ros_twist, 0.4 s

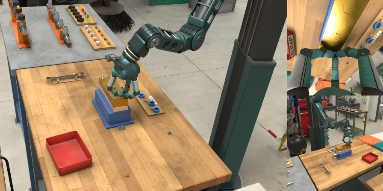R 484 304 121, -1 0 -100, -98 -20 1, 8, tips 0 -12 136, 11 6 136, -10 6 135. Base. Camera 582 1321 807, -14 -82 -55, -99 10 9

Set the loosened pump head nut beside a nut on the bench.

twist: {linear: {x: -0.001, y: 0.001, z: 0.011}, angular: {x: 0.01, y: 0.01, z: 0.57}}
gripper: {position: 0.000}
thumb: {thumb_x: 0.000, thumb_y: 0.000, thumb_z: 0.000}
index: {index_x: 0.000, index_y: 0.000, index_z: 0.000}
middle: {middle_x: 0.000, middle_y: 0.000, middle_z: 0.000}
cmd_vel: {linear: {x: 0.000, y: 0.000}, angular: {z: 0.000}}
